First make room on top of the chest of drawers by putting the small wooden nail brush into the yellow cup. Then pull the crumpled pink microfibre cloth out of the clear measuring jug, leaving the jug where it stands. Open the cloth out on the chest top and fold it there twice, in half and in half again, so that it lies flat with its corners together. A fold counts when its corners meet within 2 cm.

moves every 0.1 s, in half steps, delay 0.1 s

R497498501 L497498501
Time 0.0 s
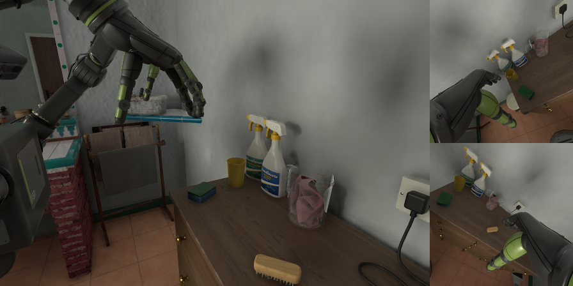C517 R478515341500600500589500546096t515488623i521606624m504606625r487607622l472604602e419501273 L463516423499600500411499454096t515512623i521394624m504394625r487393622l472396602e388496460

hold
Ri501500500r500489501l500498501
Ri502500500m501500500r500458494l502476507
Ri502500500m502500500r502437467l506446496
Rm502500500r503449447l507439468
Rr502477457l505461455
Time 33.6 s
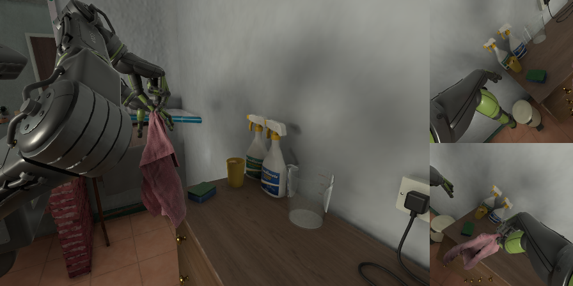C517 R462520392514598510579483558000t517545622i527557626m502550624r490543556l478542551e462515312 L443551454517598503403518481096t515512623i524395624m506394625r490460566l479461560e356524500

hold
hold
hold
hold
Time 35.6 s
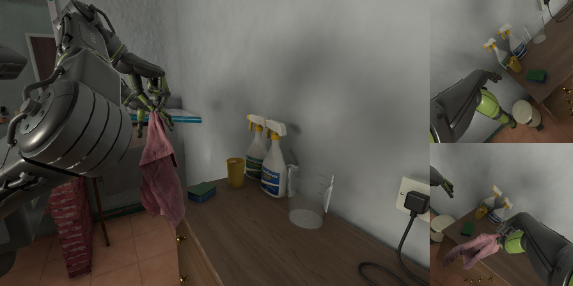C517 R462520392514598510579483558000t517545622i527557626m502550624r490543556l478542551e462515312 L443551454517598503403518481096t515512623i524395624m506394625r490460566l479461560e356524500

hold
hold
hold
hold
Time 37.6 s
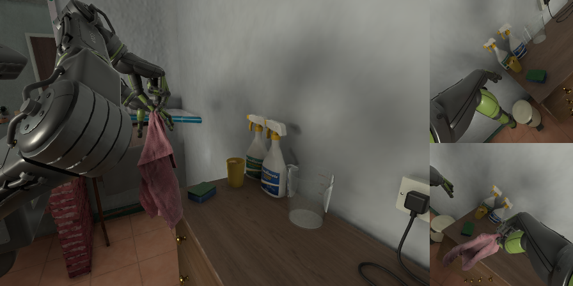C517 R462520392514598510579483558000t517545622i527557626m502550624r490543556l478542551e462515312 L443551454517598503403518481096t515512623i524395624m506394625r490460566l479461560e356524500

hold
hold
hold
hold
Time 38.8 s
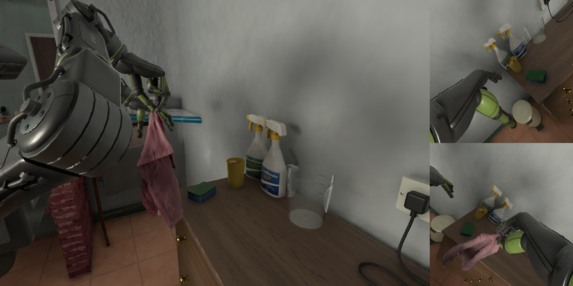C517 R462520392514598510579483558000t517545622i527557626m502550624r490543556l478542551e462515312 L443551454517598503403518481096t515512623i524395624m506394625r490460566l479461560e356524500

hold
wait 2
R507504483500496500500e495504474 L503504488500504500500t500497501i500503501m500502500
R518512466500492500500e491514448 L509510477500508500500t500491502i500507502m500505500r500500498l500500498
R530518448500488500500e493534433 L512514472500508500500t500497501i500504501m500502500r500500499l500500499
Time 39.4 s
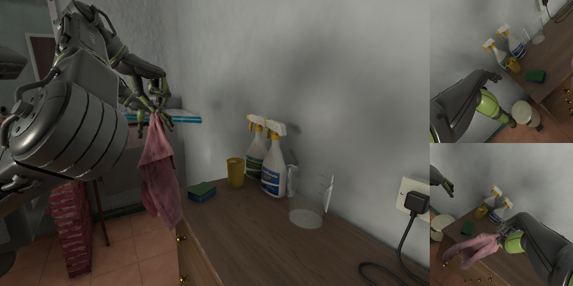C517 R464521391514599510578483560000t517545622i527557626m502550624r490543556l478542551e462515310 L444552453517598503403518483096t515511623i524396625m506395625r490460566l479461560e357524499

R539526437500484500500e493550426 L513514470500508500500t500488503i499509502m500507501r500500498l500500498
R550530439500484500500 L515514471499508502500t500499500i500502500m500504500r500500501l500500501
R555534449500484500500 L514514473501508503500t500493501i500501500r500499500l501500500
R560536473500488500500 L512516475502508501500t500502499i500500499m500503500r500500501l500500501e520494493
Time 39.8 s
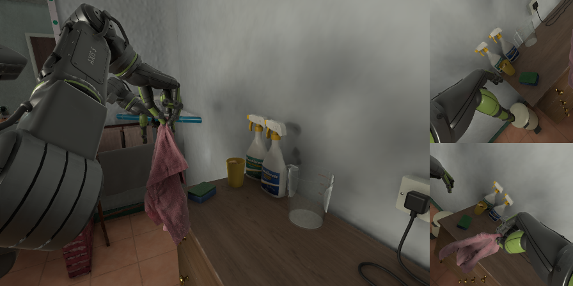C517 R473527379513599511571483568000t517545622i527557626m502550624r490543556l478542551e460525295 L447556447516599502402516489085t515502626i523404626m506401626r490460565l478461559e361525498

R566536495501494498500 L510516476500508500500t500500499m500505500r500500501
R566534514 L510514476500506500500t500500499i500502499
R566534522 L510514476500506500500t500498499i500503499m500504499
R565532527500500500500 L511514474500508500500t500497500i500504500m501504500
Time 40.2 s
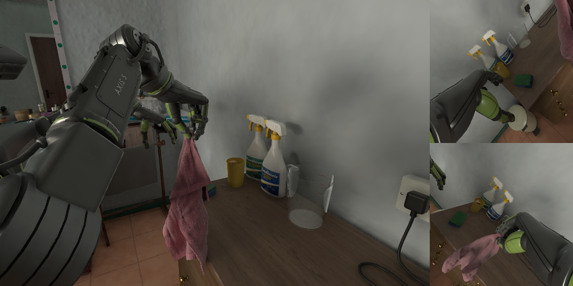C517 R488536378512598512568483571000t517545622i527557626m502550624r490543556l478542551e460533290 L450559442516599502401516494081t515501625i523405625m506406625r490460566l478461559e366524497

R565532527 L511516474500508500500t500496500i500505500m501505500
R565532527 L511516474500508500500t500495500i500506500m500505500
R564532529e514510527 L511514474500508500500m500505500
R566530530e515510530 L511514474499508502500t500496500i500505500m500504500
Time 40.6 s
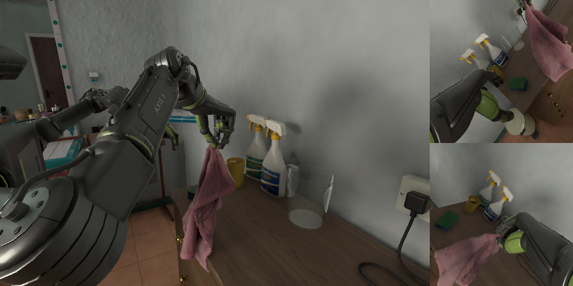C517 R503543384512599512568483571000t517545622i527557626m502550624r490543556l478542551e464537295 L453563436516599501401516500070t515496625i523412625m506412625r490460566l478461559e371525495

R566528530e516510535 L511514477499508502500t500496500i500506500m500505500
R566526530e515510537 L511514477500508500500t500496500
R567526528e515508541 L510516476500508500500t500496500i500505500m500505500
R566526530 L511516474500508500500t500496500
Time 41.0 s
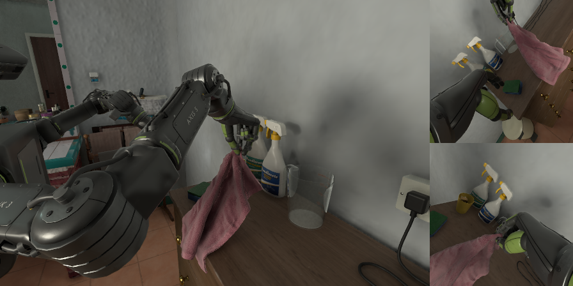C517 R519551391512599512568483571000t517545622i527557626m502550624r490543556l478542551e468539305 L456567430514599499401514507058t515491625i523418625m506418625r490460566l478461559e378527493

R566526530 L511514474500508500500t500496500i500505500m500505500
R566526530 L511514474498508499500t500496500m500504500
R564526529 L512514475498508499500t500496500i500505500m500505500
R552520526 L511514477500508500500t500496500
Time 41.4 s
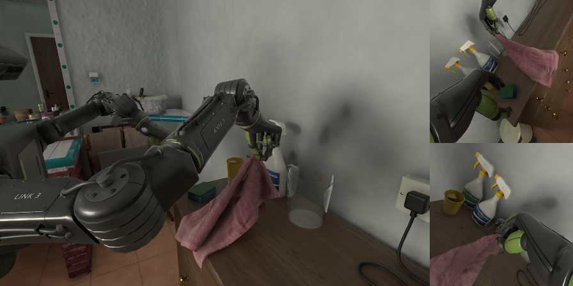C517 R534557398512599512568483571000t517545622i527557626m502550624r490543556l478542551e471541317 L459571424514599498402514512048t515487625i523423625m506423625r490460566l478461559e383528490

R537514520 L509512477500506500500t500496500
R518506508 L504506486500504500500t500496500
R503498502 L499500495t500494499i500503499m500503499r500500499e502492497
Lt500488498i500506499m500506498r500500497l501500498e497492501
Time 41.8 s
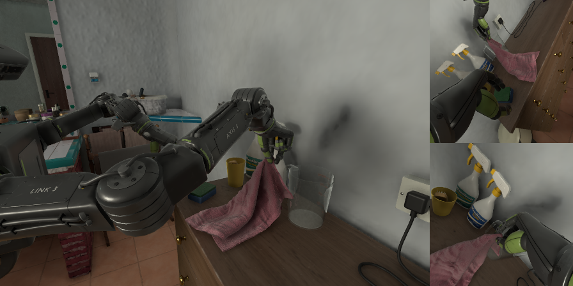C517 R540560400512599512568483571000t517545622i527557626m502550624r490543556l478542551e471542322 L461573421514599498402514516042t515483625i523426625m506425625r490460566l478461559e385529489

Lt500497500i500501500m500502500r499500500l501500500
Lt500503501i500497501m500498501r500500501
hold
R499498502 L498498503l500500501
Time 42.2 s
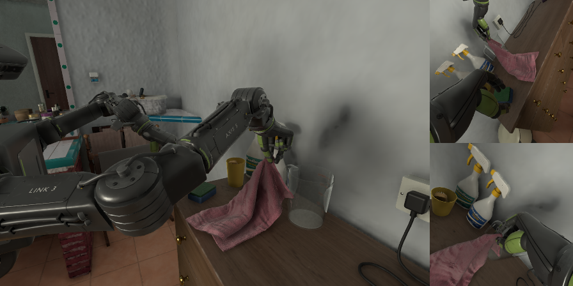C517 R540560400512599512568483571000t517545622i527557626m502550624r490543556l478542551e471541322 L461573421514599498402514516037t515479624i523427625m506427625r490460566l479461559e385528489

R498498503 Lm500499500
hold
hold
L497498501
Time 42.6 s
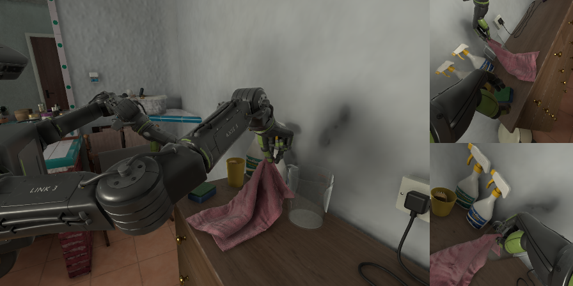C517 R540560401512599512568483571000t517545622i527557626m502550624r490543556l478542551e472542323 L461573421514599498402514516040t515481625i523425625m506426625r490460566l479461560e385528489

hold
hold
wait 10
R497492501 L511508490
R497488501 L528520477501500503500t500499500i500501500m500501500
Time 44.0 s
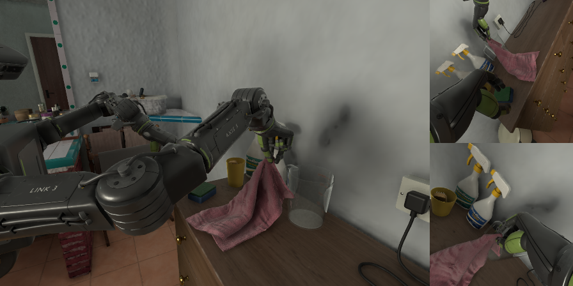C517 R540560401512599512568483571000t517545622i527557626m502550624r490543556l478542551e472542323 L461573421514599498402514516040t515481625i523425625m506426625r490460566l479461560e385528489

R497486501 L546532462501500505500
R500486500 L559540451500500507500t500497500
R500484500 L567546445500500507500t500499500
R497484501 L568548443501500505500t500498500i500501500
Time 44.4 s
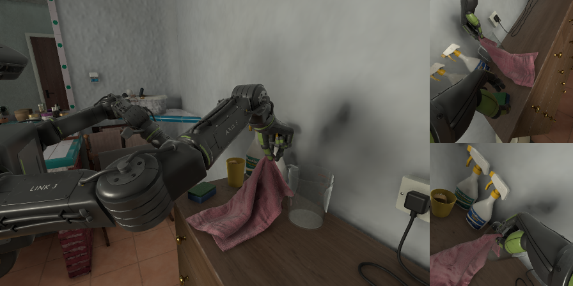C517 R540558401512599512568483571000t517545622i527557626m502550624r490543556l478542551e471540324 L470579414510599498402510516038t515480625i523426625m506427625r490460566l479461560e396531481

R495486501 L566546446501500505500t499500500m500501500e560522429
R495486501 L563544449501500505500
R497486501 L549534459
R497486501 L533524471499500502500
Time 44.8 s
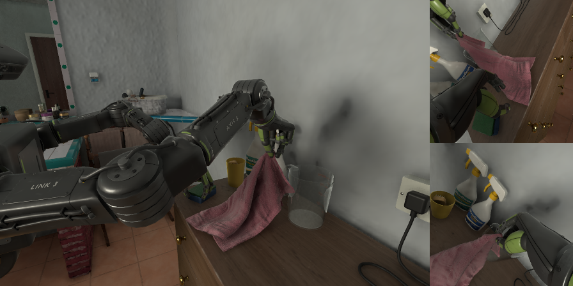C517 R540555401512599512568483571000t517545622i527557626m502550624r490543556l478542551e471539324 L485590402504600499401504516036t515479625i523427625m506427625r490460566l479461560e409536466

R496490502 L516510489
L502500497
hold
L497496501
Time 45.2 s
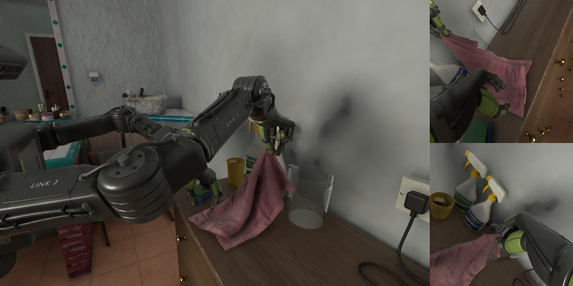C517 R541554401512599512568483571000t517545622i527557626m502550624r490543556l478542551e471538325 L490594398503600499401503516036t515479625i523427625m506428625r490460566l479461560e413539461

hold
hold
hold
hold
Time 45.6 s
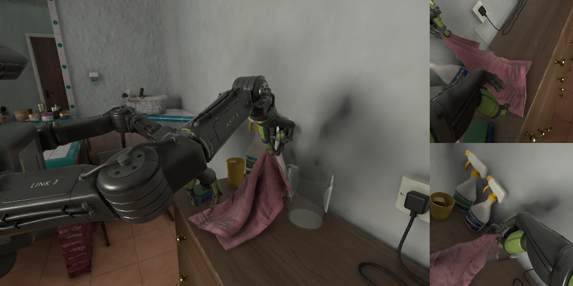C517 R541554401512599512568483571000t517545622i527557626m502550624r490543556l478542551e471538325 L490593398503600499401504516036t515479625i523427625m506428625r490460566l479461560e413539461

hold
hold
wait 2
L491514499
L486530496
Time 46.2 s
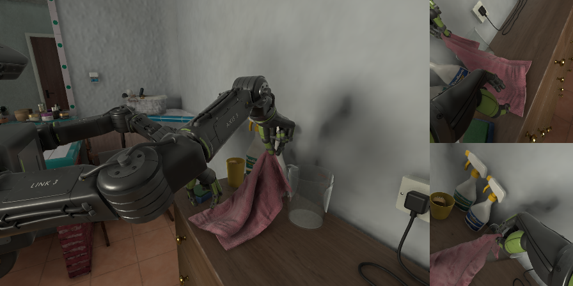C517 R541554401512599512568483571000t517545622i527557626m502550624r490543556l478542551e471538325 L490593398503600499401504516036t515479625i523427625m506428625r490460566l479461560e413539461

L486536496
L488534497
L491528499
L496522500
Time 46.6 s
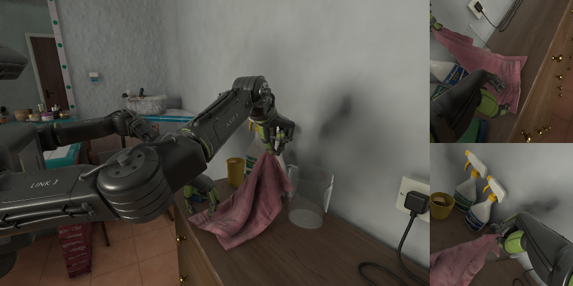C517 R541554401512599512568483571000t517545622i527557626m502550624r490543556l478542551e471538325 L488601397504600499401504516036t515479625i523427625m506428625r490460566l479461560e413543461

L497512501
hold
hold
R502504485 Lt501499500
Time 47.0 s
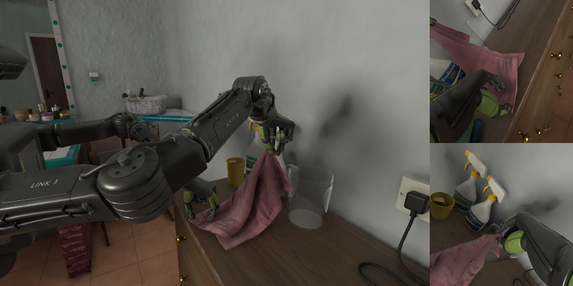C517 R540554401512599512568483571000t517545622i527557626m502550624r490543556l478542551e471538325 L487604397503600499401504516036t515479625i523427625m506428625r490460566l479461560e413545461

R507514469500498500500 Lt501490498i500504499m500504499r500500499l500500499
R513522454 Lt502479495i499510498m500509498r500500497l500500497
R515526446500496500500e496512463 Lt503470490i499515496m499514495
R518528441e496516463 Lt502475491i499514497m499513496r500500497l501500497e499494497
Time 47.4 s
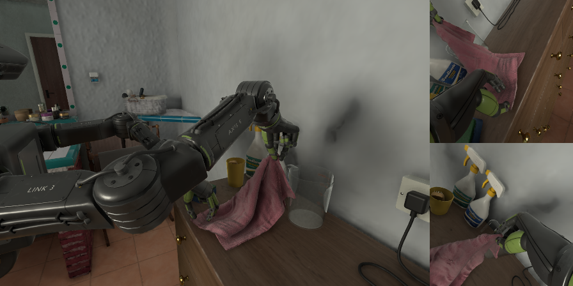C517 R542557395512599512568483572000t517545622i527557626m502550624r490543556l478542551e471541321 L487604397503600499401503516023t516470623i523432625m506432624r490460565l479461559e413545461

R517528443501498498500e499522469 Lt501484494i499510498m500510497r500500497l501499498
R520534447e497524473 Li499507499m500506499r500500497l501499498
R519538451500496500500 L497498501t498516508i501497503m501497505r500500504l500501504
R520540458 Li501498502
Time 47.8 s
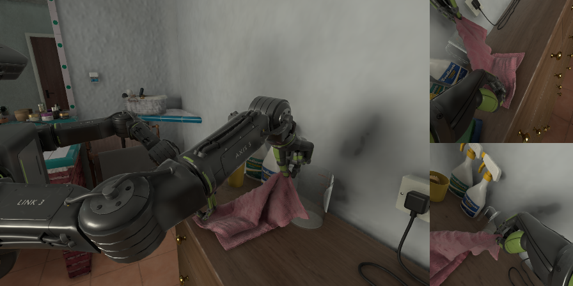C517 R547564383512598513566482573000t517545622i527557626m502550624r490543556l478542551e471545313 L487604397503600499401504516000t517449617i522442623m506444621r490460561l479460555e413544461

R521542464501498498500 Lt499511505i501497501m500495503
R521544468501498498500 L497498501t501492497i500505498m500504498r500499499l500499499
R522546471501496498500 Lt502480493i499509497m499509496r500500497l501500497
R522546474 Lt503474488i498513495m499513494l501500497
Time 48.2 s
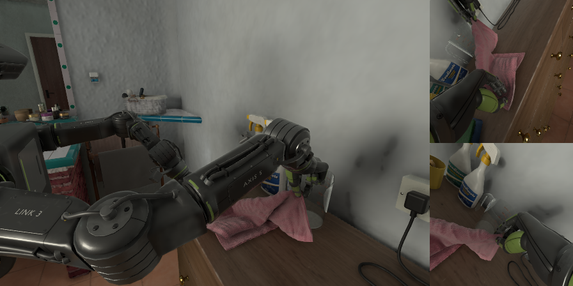C517 R553575373512598514564482575000t517545622i527557626m502550623r490543556l478542551e470551311 L487604397503600499401504516000t516457622i523442624m506443624r490460565l479461559e413544461

R522548474501498498500 Lr500500497l501500497
R521546475502498497500 Li498510496r500500497
R521546475 Lt499508505i501500502m501499503r499500504l499500503
R518540478501498498500 Lt499508505
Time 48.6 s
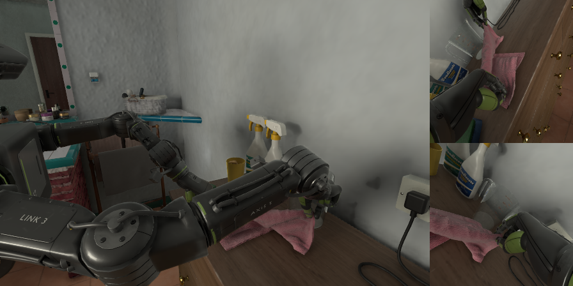C517 R558585368513598515563480575000t517545622i527557626m502550623r490543556l478542551e470554312 L487604397503600499401504516000t516450620i523444624m505448622r491460561l479461555e413544461

R513532482 Lt499505504i500502501m501500503l500500504
R505516491 L496490502t499499501i500505500m500503501
R499502497 L496482502i500506500m500504500
L497474501t499497500i500506500m500506500
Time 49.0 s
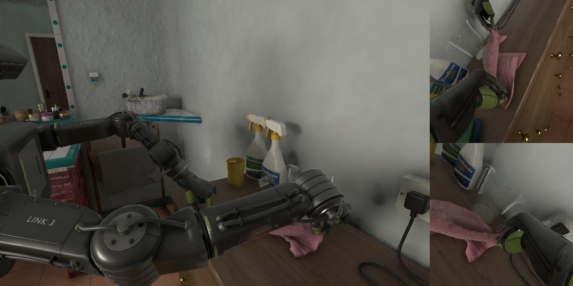C517 R562592365513598516562479576000t517545622i527557626m502550623r490543556l478542551e471557315 L487603397503600499401504516000t516456625i524445626m506448626r490460566l479461560e413543461

L496468500i499507498
L497466501t500489496i498507497m499506497r500500499l500500499
L497472501t502474490i496513495m498513493r500500497l500500497
Lt500499499i500499500m500499499
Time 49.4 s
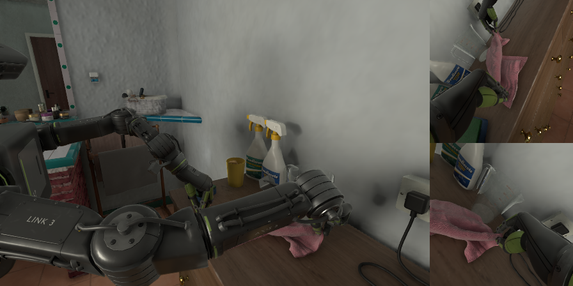C517 R562592365513598516562479576000t517545622i527557626m502550623r490543556l478542551e471557315 L487598397504600499401504516000t515458626i524451625m506451627r490460566l479461560e413541462

R497498501500498500500 Lr500500499l500500499
Lr500500501l500500501
Ll501500502
Lt500496498i500499500r500500501
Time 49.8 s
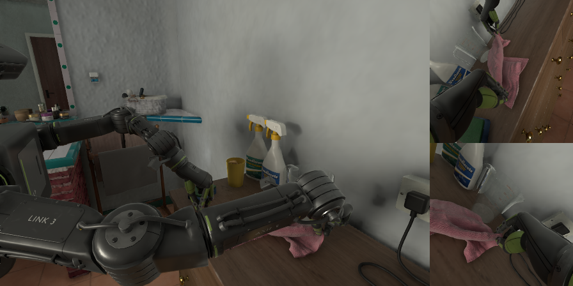C517 R562592364513598516561480576000t517545622i527557626m502550623r490543556l478542551e471557316 L487596397503600499401504516000t515459625i524451625m506450626r490460564l478461558e413540462

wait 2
Li500499500m500500499
Lt500496499m500501499
Ll500500499
Lt500495499r500499499
hold
Lt500496498
Li501498500
hold
Lt500495499
Lt500495499r500500499l500500499
Lr500500498
Lt500496499r500500499
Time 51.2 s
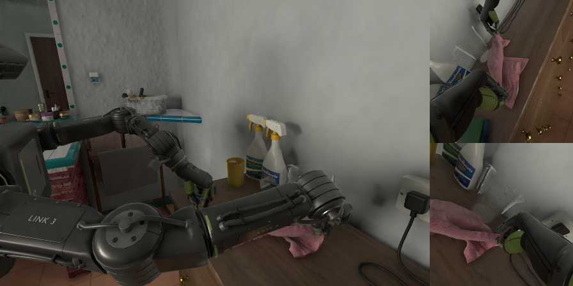C517 R562592365513598516561480576000t517545622i527557626m502550623r490543556l478542551e471557316 L487596397503600499401504516000t515459625i524452625m506450625r490459564l478461557e413540462

Lt500497499
Rt502523488 Lr500500501
Rt500515493i494487495m503493496r500499502l500500501 L500498500500506500500t500499499i502493502m500498500l501500501
Rt499500500i497496498m503502500r500499504l501498506 L503498499500512500500t500503499i502492500m500494500r500500502l501500502
Rt498490502i498502499m502508501r500498508l501498505 L503498499500514500500t499508500i501493500m500491501r500500502
Rt498485502i498504499m502511501l500499503 L502498501501514498500t499507500i500491501m500493501
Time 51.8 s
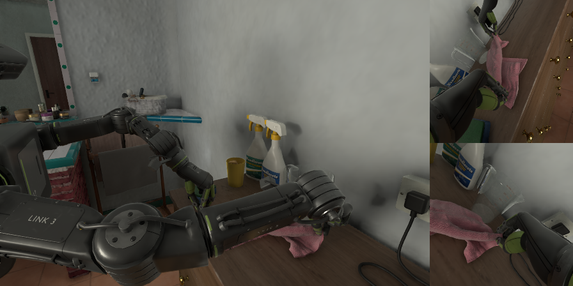C517 R562592365513598516561480577000t517545622i525558626m505551624r490542558l478541553e471557316 L488596397503600499402503520000t515459624i525448626m506448625r490460564l479461558e413541462

Rt497485502i498503499m502511501r500500504l500500502 L500498500500514500500t500508500i500491500m500492500l500500501
Rt499489501i499505500m501508501r500500502 L501498498500514500500t500506500i499492500m500494500
Rt500496500m500504500r500500502 L502498497500514500500t501506500i499494499m500494500
R496492500t500498500i500503500m500502500l500500502 L501498498500514500500t501505500i499495500m500494500
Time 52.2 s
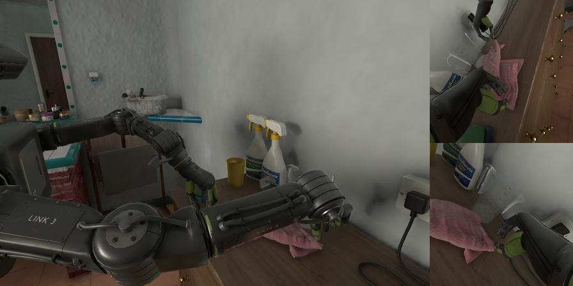C517 R562592365513598516561480577018t515530625i523562625m507564625r490541564l478540557e471557316 L489597397503600499405503531016t514469624i525438626m506438625r490460566l479461560e413542462

R493476496m500501500 L501500498500514500500t501504500i500496500
R487456495t500498500i500503500m500503500 L502500501500514500500t500505500i500495500m500494500
R475442495500498500500t500498500l501500501 L501498498500514500500m500496500
R460438497497494501500t500497500i500504500m500503500 L501498498498512499500t500505500i500495500m500495500
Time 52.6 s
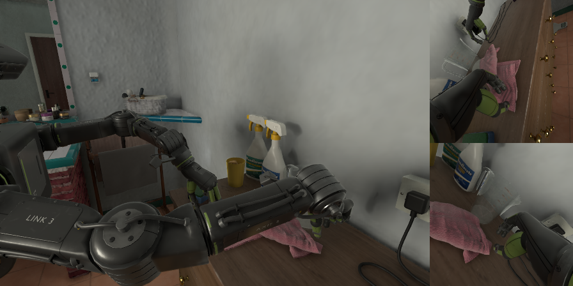C517 R561588364513598516561479577023t515528624i523566625m507566625r490540566l478540559e471555314 L490597396503600499409503540027t515474624i524432626m506432625r490460566l479461560e413544462

R437450505496486502500 L501498498501512498500t500504500
R418468512494482503500t500497500i500503500m500503500 L502498501501512498500
R410480514494480503500 L500498500500508500500i500499500
R408480515494478506500t500496500i500503500m500503500
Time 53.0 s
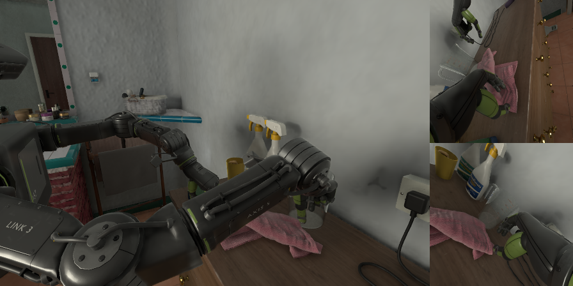C517 R549578364511598514555482582030t515525624i523570625m507569625r490540566l479540559e468554304 L491597396503600499413504549037t515479624i524427626m506427625r490460566l479461560e413545462

R410480514494480506500e486494464
R414482516495480504500i500502500m500502500e488494470
R429486514495484504500e488496477
R448490509498488503500i500501500
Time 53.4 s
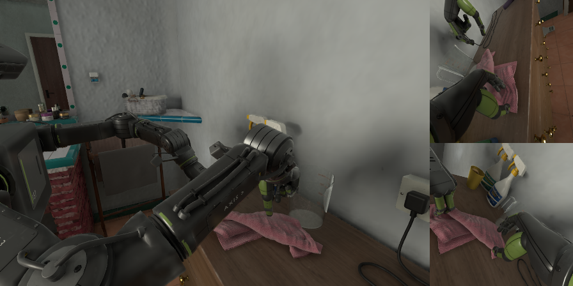C517 R531574367506599511542487590036t514521624i523572625m507572625r490540566l479540559e464553294 L491597396503600498413503550038t515480624i524427626m506427625r490460566l479461560e413546462

R472494504499494502500
hold
hold
hold
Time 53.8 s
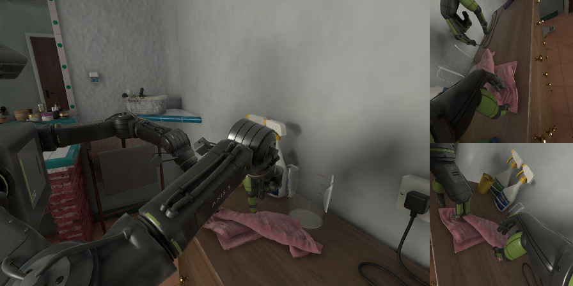C517 R524573368505599510538489592037t514521624i524573625m507573625r490540566l479540559e463553292 L491597396503600498413503550038t515480624i524427626m506427625r490460566l479461560e413546462

hold
hold
L496496500
hold
hold
